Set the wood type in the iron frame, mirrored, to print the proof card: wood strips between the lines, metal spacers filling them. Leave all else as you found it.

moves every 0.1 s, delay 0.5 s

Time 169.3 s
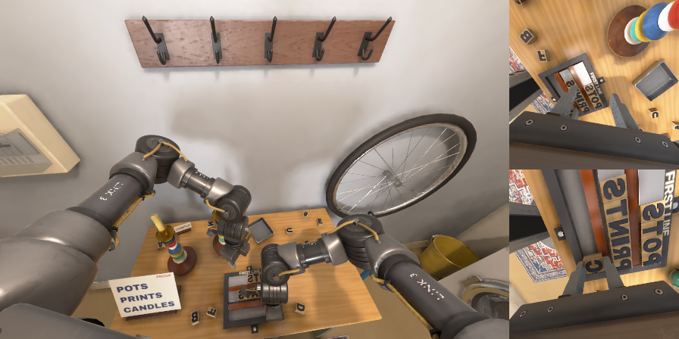C540 R511699291500600500488500599033e564604305 L482667321500600500549499587060e433570342

hold
hold
hold
R496500499500517500500
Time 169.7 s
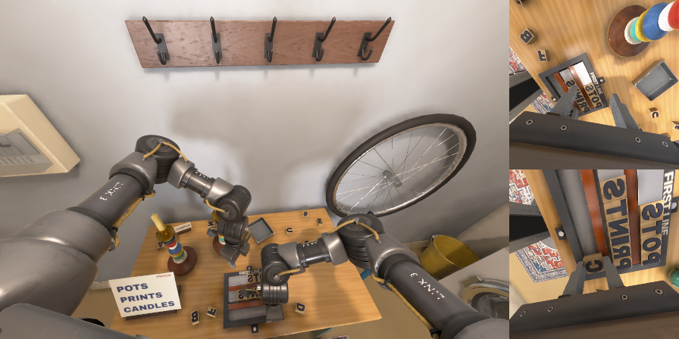C540 R511698291501600500488500599033e564604306 L482667322500600501549499587060e433570342

R493499499500536500500
R490500498500550500500e495508495
R489500497500556500500e490502499
R488501497500558500500e488502499
R488502497500558499500e488500500
R489502498500555500500e490503497
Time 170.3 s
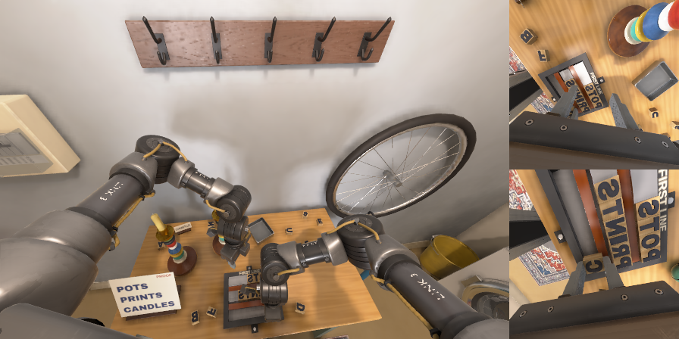C540 R509698291500600500510500599033e564606304 L482667322500600500549499587060e433570342

R491501498500548500500e494506496
R493501499500537500500e498508495
R495501499500524500500e499509494
R498501500500513500500e500506495
